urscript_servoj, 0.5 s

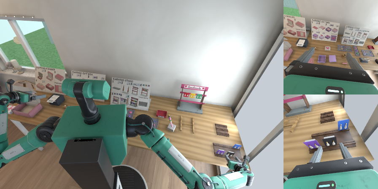R joints 119 141 -121 58 -40 53 -93, 57 -898 49, 81 -23 -54, -27 -96 0, 59. L joints -18 59 80 138 -77 93 7, 335 453 488, 80 -29 -53, -34 -94 0, 110. Torso joints 678. Base. Camera -413 -236 1096, 76 -2 -65, -3 -100 -2
servoj([2.0853, 2.4592, -2.1188, 1.0102, -0.6944, 0.9195, -1.6169]) # right
rq_move(117) # right
servoj([-0.3203, 1.0226, 1.3924, 2.4081, -1.3454, 1.6174, 0.1285]) # left
rq_move(0) # left
set_torso([0.678])
set_base([0.000, 0.000, 0.0000])

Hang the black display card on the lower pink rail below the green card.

servoj([2.1574, 2.4314, -2.1618, 0.9592, -0.7000, 0.9071, -1.6366]) # right
set_base([0.000, 0.000, 0.0001])
